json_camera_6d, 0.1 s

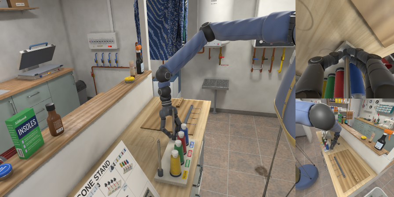R 146 215 1223, 18 98 8, 94 -20 26, 12, tips 0 -15 175, 15 15 176, -15 24 178. Base. Camera 1600, -7 -92 -39
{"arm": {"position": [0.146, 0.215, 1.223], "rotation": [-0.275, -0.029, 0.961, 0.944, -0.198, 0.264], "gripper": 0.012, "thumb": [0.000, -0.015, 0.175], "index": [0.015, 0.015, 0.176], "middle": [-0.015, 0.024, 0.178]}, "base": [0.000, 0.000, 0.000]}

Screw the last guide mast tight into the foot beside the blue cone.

{"arm": {"position": [0.147, 0.217, 1.217], "rotation": [-0.269, -0.017, 0.963, 0.946, -0.195, 0.260], "gripper": 0.011, "thumb": [0.000, -0.015, 0.175], "index": [0.015, 0.017, 0.176], "middle": [-0.015, 0.024, 0.178]}, "base": [0.000, 0.000, 0.000]}
